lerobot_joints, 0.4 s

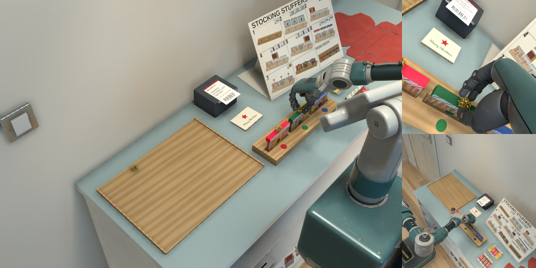R joints 20 103 -41 114 74 -32 30, 448 -425 104, 1 0 -100, 100 -1 1, 15, tips 15 30 124, 24 60 125, 6 62 125, -10 42 56, -22 42 51. Torso joints 719. Base. Camera -89 588 1149, 48 -49 -73, -72 -69 -2
{"j1.pos": 20.5, "j2.pos": 102.8, "j3.pos": -40.8, "j4.pos": 113.7, "j5.pos": 74.2, "j6.pos": -32.5, "j7.pos": 29.9, "grip.pos": 16, "thumb_x.pos": 14.9, "thumb_y.pos": 30.2, "thumb_z.pos": 123.9, "index_x.pos": 24.4, "index_y.pos": 59.7, "index_z.pos": 125.5, "middle_x.pos": 6.4, "middle_y.pos": 61.5, "middle_z.pos": 125.0, "ring_x.pos": -10.4, "ring_y.pos": 41.9, "ring_z.pos": 56.1, "little_x.pos": -21.9, "little_y.pos": 41.6, "little_z.pos": 50.7, "t1.pos": 718.6, "forward.pos": 0.0, "left.pos": 0.0, "turn_left.pos": 0.0}

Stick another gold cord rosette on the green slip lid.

{"j1.pos": 20.4, "j2.pos": 102.6, "j3.pos": -40.9, "j4.pos": 113.6, "j5.pos": 74.2, "j6.pos": -32.5, "j7.pos": 29.9, "grip.pos": 15, "thumb_x.pos": 14.8, "thumb_y.pos": 29.5, "thumb_z.pos": 124.5, "index_x.pos": 24.4, "index_y.pos": 59.7, "index_z.pos": 125.5, "middle_x.pos": 6.4, "middle_y.pos": 61.6, "middle_z.pos": 125.0, "ring_x.pos": -10.6, "ring_y.pos": 42.1, "ring_z.pos": 56.0, "little_x.pos": -21.2, "little_y.pos": 40.8, "little_z.pos": 51.2, "t1.pos": 718.5, "forward.pos": 0.1, "left.pos": 0.0, "turn_left.pos": 0.0}
